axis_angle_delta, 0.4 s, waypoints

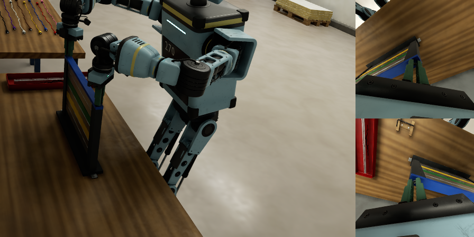R 499 -213 322, -1 0 -100, -53 85 0, 8. L 498 221 321, 0 -1 -100, 68 74 0, 9. Base. Camera 889 1297 946, -49 -72 -49, -87 46 20

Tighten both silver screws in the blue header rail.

right position: 0.0 0.1 0.0; rotation: 0.00 0.00 -1.00 50.9; gripper: 0.5
left position: 0.1 0.1 0.0; rotation: 0.83 -0.56 0.01 0.1; gripper: 0.6
base: 0.0 0.0 0.0
